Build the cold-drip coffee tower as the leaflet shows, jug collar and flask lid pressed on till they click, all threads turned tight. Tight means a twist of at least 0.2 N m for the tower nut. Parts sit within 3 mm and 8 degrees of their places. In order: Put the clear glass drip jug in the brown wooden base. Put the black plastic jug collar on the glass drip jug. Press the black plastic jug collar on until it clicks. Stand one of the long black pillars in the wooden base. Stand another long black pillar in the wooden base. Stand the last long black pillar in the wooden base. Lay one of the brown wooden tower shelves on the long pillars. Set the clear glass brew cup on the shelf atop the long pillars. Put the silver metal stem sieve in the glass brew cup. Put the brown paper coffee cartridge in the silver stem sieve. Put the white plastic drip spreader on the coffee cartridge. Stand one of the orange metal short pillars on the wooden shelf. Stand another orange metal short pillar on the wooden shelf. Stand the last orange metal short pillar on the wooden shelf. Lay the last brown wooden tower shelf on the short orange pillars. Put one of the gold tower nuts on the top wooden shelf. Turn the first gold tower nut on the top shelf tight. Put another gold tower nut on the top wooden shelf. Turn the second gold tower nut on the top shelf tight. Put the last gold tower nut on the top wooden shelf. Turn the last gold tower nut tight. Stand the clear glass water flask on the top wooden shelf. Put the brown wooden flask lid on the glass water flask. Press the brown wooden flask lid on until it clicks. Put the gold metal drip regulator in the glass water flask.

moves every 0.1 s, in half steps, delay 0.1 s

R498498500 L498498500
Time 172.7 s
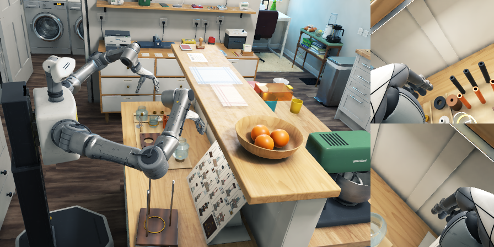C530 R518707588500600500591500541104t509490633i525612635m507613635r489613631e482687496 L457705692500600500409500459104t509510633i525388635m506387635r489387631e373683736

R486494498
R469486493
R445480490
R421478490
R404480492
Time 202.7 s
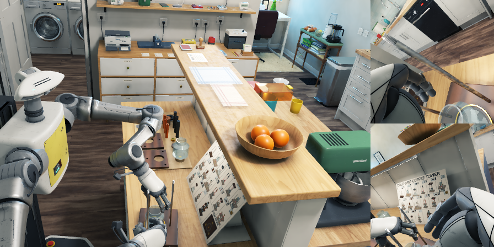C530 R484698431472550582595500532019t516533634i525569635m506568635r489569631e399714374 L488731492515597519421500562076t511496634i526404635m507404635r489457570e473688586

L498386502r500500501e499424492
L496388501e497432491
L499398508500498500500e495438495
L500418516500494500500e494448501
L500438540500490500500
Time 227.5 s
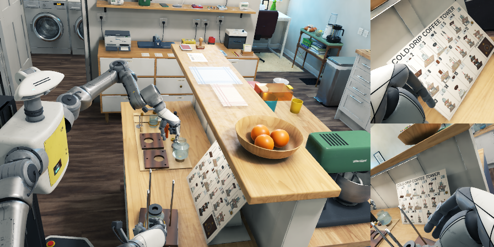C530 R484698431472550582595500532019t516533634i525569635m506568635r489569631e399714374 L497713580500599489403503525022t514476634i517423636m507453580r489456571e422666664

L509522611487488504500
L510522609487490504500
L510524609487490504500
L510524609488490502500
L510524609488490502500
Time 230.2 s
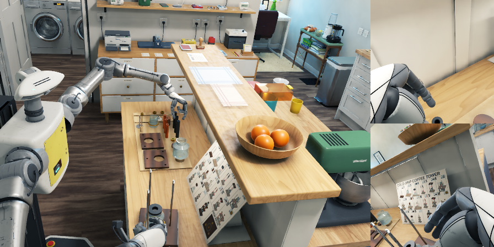C530 R484698431472550582595500532019t516533634i525569635m506568635r489569631e399714374 L506734671500591458400500501023t514476634i517422636m506453580r489456571e399668673

L498528500t501493499i500506499
L498534498t502479495i502520495m500500497r500500498
L500528498t500498500i499502500m500499500r500501500
L498516500t500491498i500509498m500500499r500500499
L496510499t500489497i501511497m500500497r500500497
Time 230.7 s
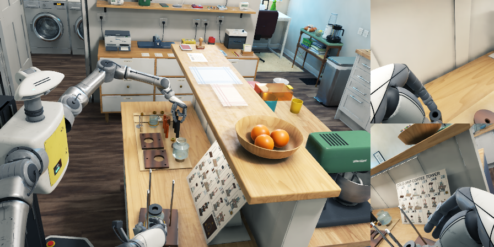C530 R484698431472550582595500532019t516533634i525569635m506568635r489569631e399714374 L507740671500590457400500501008t516466633i517432635m506453579r489457571e400671673

Lt499505501i499496501m500500501r500500501
Lt498508502i499493502
Lt498509502i499492502
Lt499504500i499497500
Lt501496500i500504500
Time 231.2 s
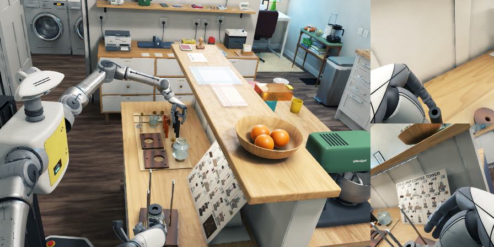C530 R484698431472550582595500532019t516533634i525569635m506568635r489569631e399714374 L507741671500591457400500501016t515472635i516427636m507453580r489457572e400671673

L500498500t501492500i500507500
L500500498t501494500
Lt501495500i501507500
L498500500t501495500i501508500
Lt500497499i501505498r500500499
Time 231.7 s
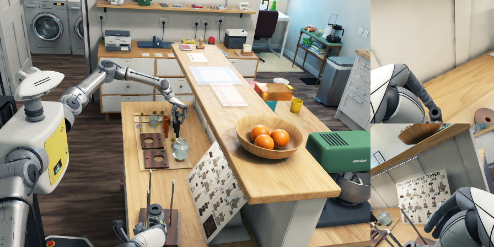C530 R484698431472550582595500532019t516533634i525569635m506568635r489569631e399714374 L507742670500591457400500501007t516466635i517434636m507453580r489457572e400672673

Lt501492497i501509496m500500498r500500498
Lt501487496i502512495m500500496r500500497
L498494500t501486496i502512496r500500497
L498474500t501486496i502512496m500500497r500500497
L498448498t501487496m500500497r500500497
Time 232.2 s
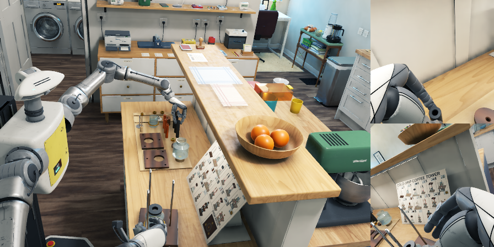C530 R484698431472550582595500532019t516533634i525569635m506568635r489569631e399714374 L507741671500590457400500501005t516465634i517436635m507453577r489457568e400672673

L498428490t501487496m500500497r500500497
L496420475502502500500t501487496m500500497r500499497
L496420449500504500500t501487496m500500497r500499497
L497424425500506500500
L497430411500508500500t501487496m500500497r500499497
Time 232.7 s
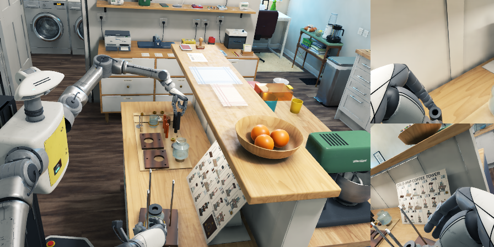C530 R484698431472550582595500532019t516533634i525569635m506568635r489569631e399714374 L507723663499591458400500502005t516465634i517435635m507452572r489456564e397665673

L497436402500508500500
L497444398498506500500t501487496m500500497r500499498e505480495
L496448396498506500500
L496450394498508500500t501487496m500499498r500499499
L496454394500510500500
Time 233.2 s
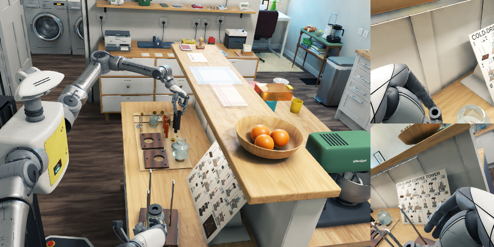C530 R484698431472550582595500532019t516533634i525569635m506568635r489569631e399714374 L506707637497591458400500508005t516465634i517435635m507452569r489455561e395659672

L496456392500510500500
L496458392498510500500
L496458392498510500500
L496460392498510500500
L496462390500512500500
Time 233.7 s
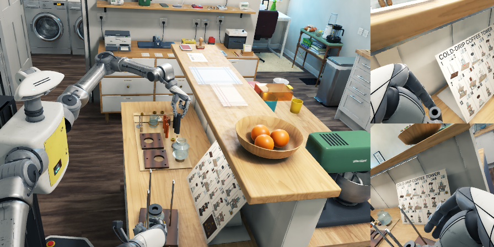C530 R484698431472550582595500532019t516533634i525569635m506568635r489569631e399714374 L506696608493591459401500517005t516465634i517435635m507451568r489454560e402659670

L496462390500512500500e562498477
L496464390498512500500
L496466390498512500500
L496466390498510500500
L496466390498510500500
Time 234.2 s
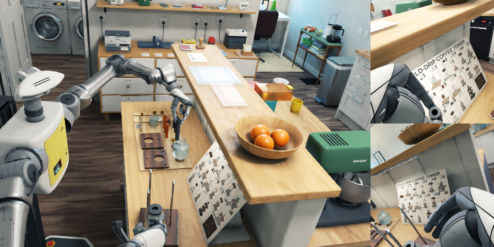C530 R484698431472550582595500532019t516533634i525569635m506568635r489569631e399714374 L506687579488591460404500528005t516465634i517435635m507451568r489454560e418659664

L494468390498512500500e574492451
L494470390500512500500e573490446
L496470390500510500500e574488438
L496470390498508500500e571488434
L496472390498508498500e567486429
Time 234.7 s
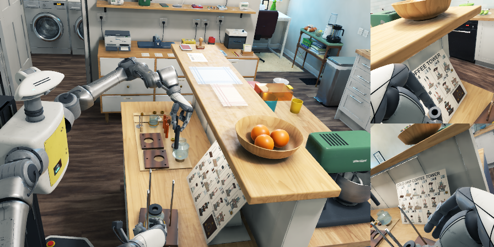C530 R484698431472550582595500532019t516533634i525569635m506568635r489569631e399714374 L505679549484591461407499537005t516465634i517435635m507451568r489454560e437656651

L494474390498508498500
L494476390498508500500
L494476390500506500500
L495478388500506498500
L494480390498506498500e544480408
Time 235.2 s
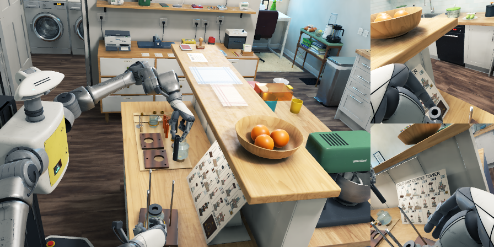C530 R484698431472550582595500532019t516533634i525569635m506568635r489569631e399714374 L505673519481591463410499543005t516465634i517435635m507451568r489454560e454652631

L496488392498506500500
L495494402498504500500
L497504427498502498500
L497510455498502498500
L498510484
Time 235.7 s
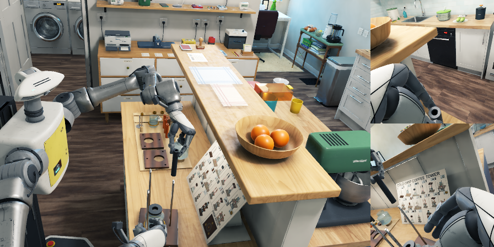C530 R484698431472549582595500532019t516533634i525569635m506568635r489569631e399714374 L504672494480591463412499547005t516465634i517435636m507451568r489454560e463649609

hold
L497498504
hold
hold
hold
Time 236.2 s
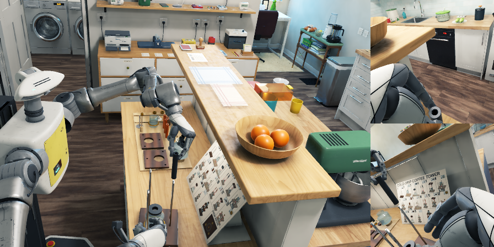C530 R484698431472550582595500532019t516533634i525569635m506568635r489569631e399714374 L504673492480591463412500547005t516465634i517435636m507451568r489454560e464650607

L497498504
L495498505
hold
hold
hold
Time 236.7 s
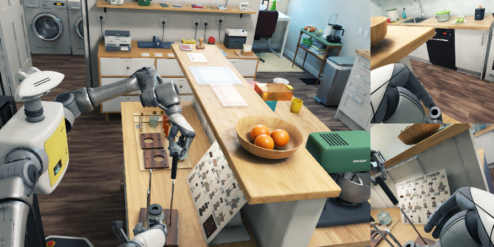C530 R484698431472550582595500532019t516533634i525569635m506568635r489569631e399714374 L504673493480591463412500547005t516465634i517435636m507451568r489454560e464650607

L497504504
L497508504
L499510504
L498512502
L498512502
L498510502
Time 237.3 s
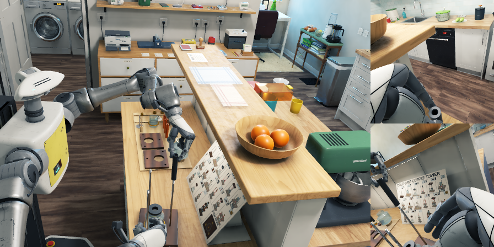C530 R484698431472550582595500532019t516533634i525569635m506568635r489569631e399714374 L504676493480591463412500547005t516465634i517435636m507451568r489454560e464651607

hold
hold
L497498504
hold
hold
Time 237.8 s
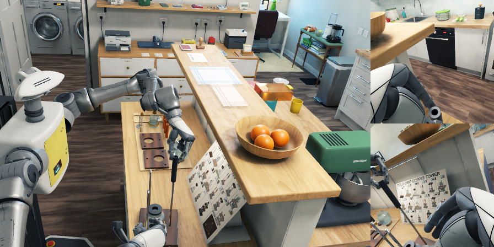C530 R484698431472550582595500532019t516533634i525569635m506568635r489569631e399714374 L504677493480591463412500547005t516465634i517435635m507451568r489454560e465652608

L497502504
L497506504498500500500
L498514502
L498518502
L496512501
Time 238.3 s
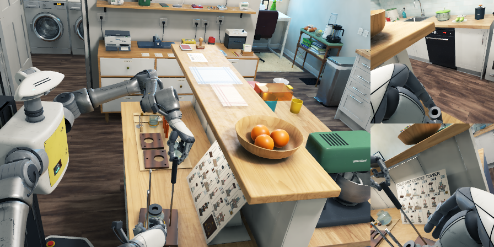C530 R484698431472550582595500532019t516533634i525569635m506568635r489569631e399714374 L504679493480590462412500547005t516465634i517435636m507451568r489454560e465654608

hold
hold
hold
L500520502
L500544502
L498568502e507536505
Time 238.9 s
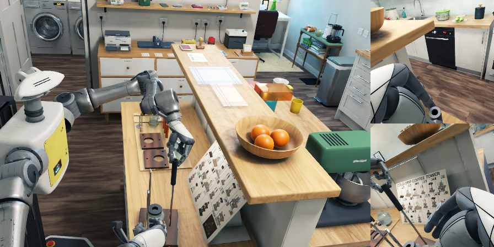C530 R484698431472550582595500532019t516533634i525569635m506568635r489569631e399714374 L504682493480590462412500547005t516465634i517435635m507451568r489454560e465656609

L498580502
L497588504
L495590503
L497588504
L498588502
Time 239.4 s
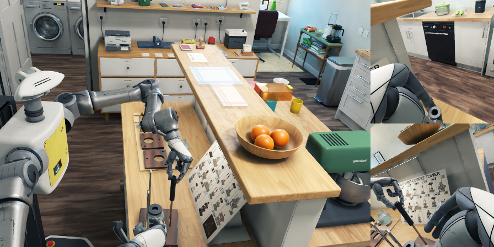C530 R484698431472550582595500532019t516533634i525569635m506568635r489569631e399714374 L504703493480590462412500547005t516465634i517435636m507451568r489454560e467668610

L498588502e504560501
Re506504503 L496588501e502558498
L496586501e500562498
L498582502e498564498
L498568502e499552494
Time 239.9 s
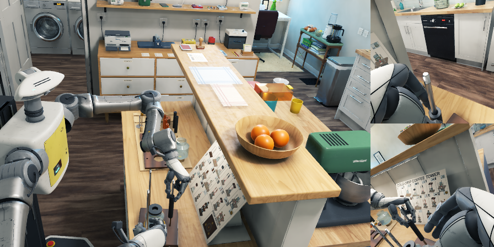C530 R484698431472550582595500532019t516533634i525569635m506568635r489569631e399714374 L504727493480590462412500547005t516465634i517435636m507451568r489454560e468684611

L497550504
L498524502
hold
hold
hold
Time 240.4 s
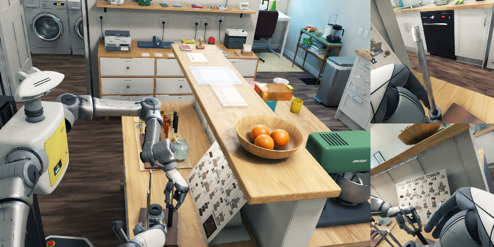C530 R484698431472550582595500532019t516533634i525569635m506568635r489569631e399714374 L504738493480590462412500547005t516465634i517435636m507451568r489454560e467692611

Lt502493498i501506498
L498496502t500501500i500501500
Li500499500
hold
L498496502t500501500i500499500
hold
L497494504t499505500i499495500m500500501r500500501
L499492504t499508500i500491500m500499504r500502505
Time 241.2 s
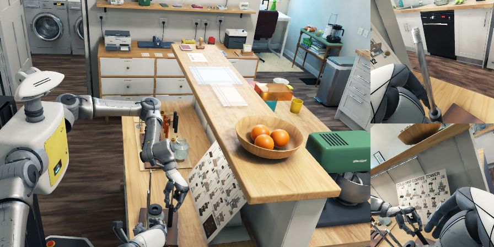C530 R484698431472550582595500532019t516533634i525569635m506568635r489569631e399714374 L504738493480590462412500547009t516467634i517433636m507451568r489454560e467692611

L499476504t499509500i500490500m500501507r500501506
L503462509t499505500m500504506r500501506
L512456530500498500500m500502506r500501506
L522458556500494500500m500500505
L528466583500492500500m500499504r500501503
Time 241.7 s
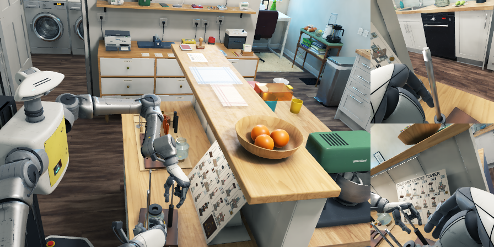C530 R484698431472549582595500532019t516533634i525569635m506568635r489569631e399714374 L506732495480590462412500547022t514476634i517423636m507454576r489456568e467687613

L529474603500492500500e469468572
L525482613500492500500e462470579
L521486614500490500500m500500501r500500501
L519490614500490502500
L515494614500490502500
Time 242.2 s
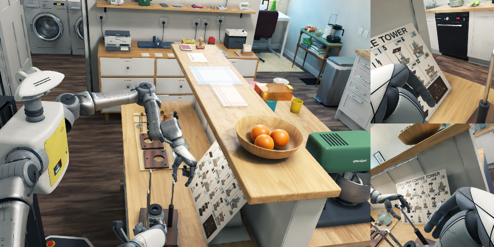C530 R484698431472550582595500532019t516533634i525569635m506568635r489569631e399714374 L513725521484590460408501539022t514476634i517422636m507453580r489457571e458680632

L513498615502488500500
L513498617502486500500e446482561
L509498617500486500500e443480558
L507498616500486500500e441480554
L505500616500484500500
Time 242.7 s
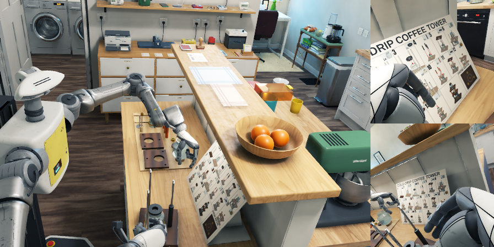C530 R484698431472550582595500532019t516533634i525569635m506568635r489569631e399714375 L517725551488590459404500529022t514476634i517422636m507453580r489457572e443676650

L505502616502484500500
L502504618502484500500
L502504618500484500500
L499504615500482500500
L497504615500482502500e447480526
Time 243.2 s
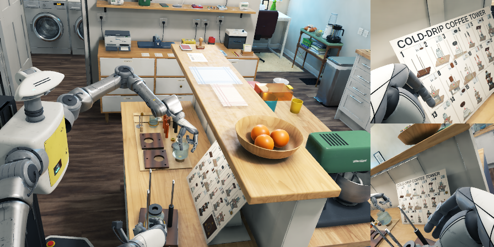C530 R484698431472550582595500532019t516533634i525569635m506568635r489569631e399715374 L519726582494590458401501514022t514476634i517422636m507453580r489457572e426672663

L497504615502482500500e450478523
L494506616502484500500
L492506616500484500500
L492506616500484500500
L491506614502484500500
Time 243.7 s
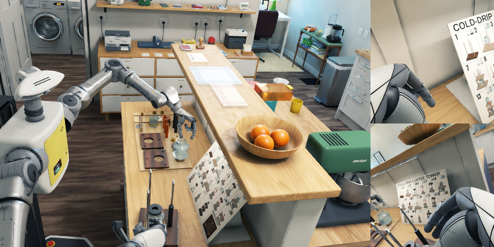C530 R484698431472550582595500532019t516533634i525569635m506568635r489569631e399714375 L518727613501590457400500499022t514476634i517422636m507453580r489457572e411668669

L489506614502486500500
L487508615500486500500
L485508615500486500500
L481508614502488500500
L479508612502490500500
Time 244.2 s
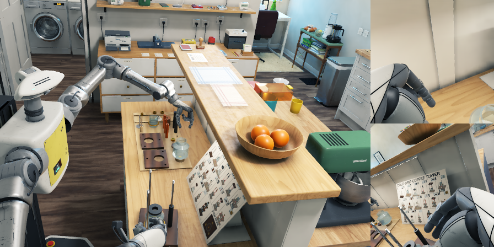C530 R484698431472550582595500532019t516533634i525569635m506568635r489569631e399714375 L515730643506590457401500485022t514476634i517422636m507453580r489457572e401665672

L477508612502490500500
L473508611502490500500
L468508606500490500500
L465508598500492500500e492496501
L466506576502494500500
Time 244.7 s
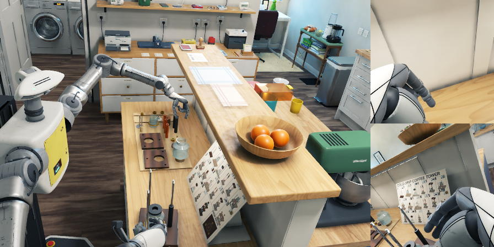C530 R484698431472550582595500532019t516533634i525569635m506568635r489569631e399714375 L509732672510590459403500477022t514476634i517422636m507453580r489457572e395665673

L472502548502496500500
L482500524
hold
hold
hold
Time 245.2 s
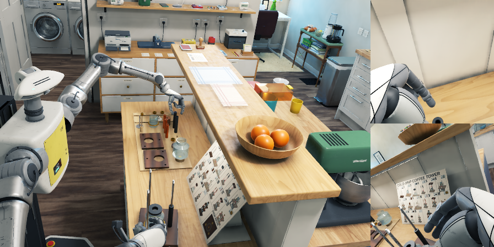C530 R484698431472550582595500532019t516533634i525569635m506568635r489569631e399714375 L503733684511591459404500474022t514476634i517422636m507453580r489457572e393663673

hold
hold
L498498498
L499498496
hold
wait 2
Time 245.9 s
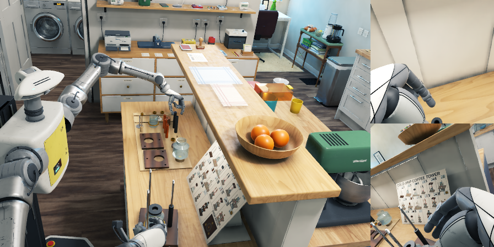C530 R484698431472550582595500532019t516533634i525569635m506568635r489569631e399714375 L504733684511591459404500473022t514476634i517422636m507453580r489457572e393663673

L498514500t501496500i500505500
L498530500t500497499i499504499
L498534500t500493499i500508498m500500499r500500498
L498526502t500498500i499502500m499500500r501500500
L498518502t500499500i500502500
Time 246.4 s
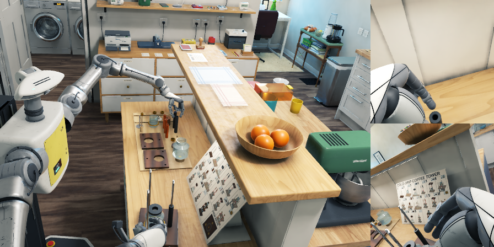C530 R484698431472550582595500532019t516533634i525569635m506568635r489569631e399714375 L504739684511591459404500474014t515471634i517428635m507453580r489457571e394665674

L498508500t500495499i501506499m500500498r500500499
L498502498t500501500i500501500m500500501r499500500
Lt500497499i500504499m500499500
Lt499502501i499496501m500500502r500500501
hold
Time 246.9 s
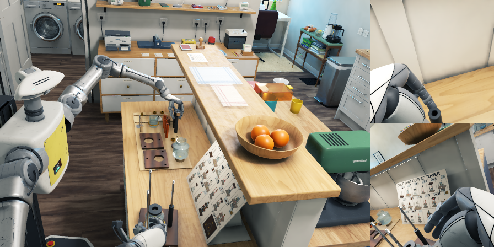C530 R484698431472550582595500532019t516533634i525569635m506568635r489569631e399714375 L504741684511591459404500474011t515469633i517431635m506453579r489457571e395666674

Li500499501m500500501
L498500500t500497500i500504500
Lt501495500i500505500
Lt501495500i500506500
L496498499500498500500t500496500i500505500
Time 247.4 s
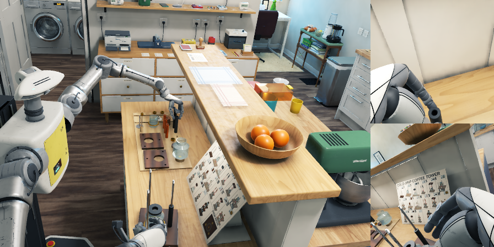C530 R484698431472550582595500532019t516533634i525569635m506568635r489569631e399714375 L504742684511591459404500474010t515468634i517432636m507453580r489457571e395667674

Lt500499500i500502500
L498498500500500500500t500494498i501506498m500500499r500500499
Lt501489496i502510496m500500496r500500497
L498496500t501487496i502512496
L498476500t501488496m500500496r500500497
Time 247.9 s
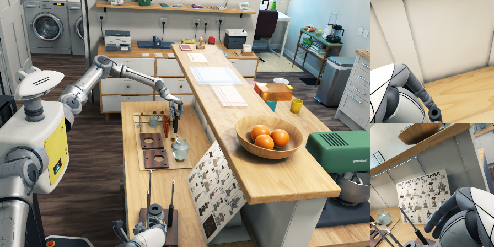C530 R484698431472550582595500532019t516533634i525569635m506568635r489569631e399714375 L504742684511591459404500473006t516466634i517434635m507453578r489457569e395666674

L496454497t501488497i502512496m500500497r500500497
L496440483t501488497m500500497r500500497
L495436467500502500500t501488497m500500497r500500497
L491436440t501488496i501512496m500500497r500499497
L488438419500504500500t501488496m500500497r500499497
